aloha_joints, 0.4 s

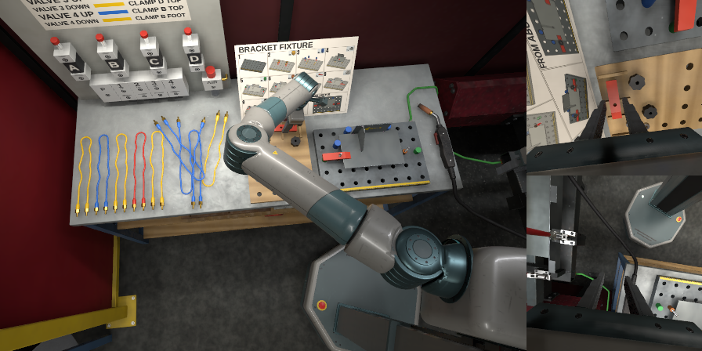R joints 83 43 -93 125 -99 87 -118, 486 -182 161, 0 0 -100, -34 94 0, 46. L joints 76 70 -102 93 -103 72 -44, 523 567 43, -4 14 -99, -95 -31 0, 38. Torso joints 790. Base. Camera -40 532 1199, 29 6 -96, 24 -97 2
[1.335, 1.222, -1.776, 1.627, -1.798, 1.249, -0.773, 0.30, 1.443, 0.757, -1.619, 2.177, -1.731, 1.514, -2.063, 0.36, 0.790, 0.000, 0.000, 0.000]

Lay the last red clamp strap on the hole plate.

[1.298, 1.208, -1.782, 1.596, -1.806, 1.207, -0.773, 0.30, 1.443, 0.757, -1.618, 2.177, -1.731, 1.514, -2.063, 0.36, 0.790, 0.000, 0.000, 0.000]
